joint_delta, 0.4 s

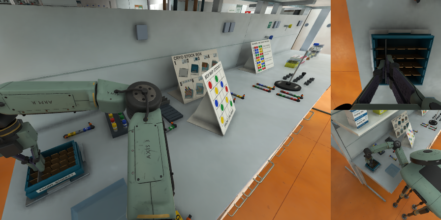R joints 21 110 -79 102 -67 96 71, 617 266 63, 0 0 -100, 24 -97 0, 1. Torso joints 606. Base. Camera 238 -32 452, 76 -30 -57, -36 -93 0

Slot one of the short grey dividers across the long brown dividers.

R500502503497503503499514 B500500500
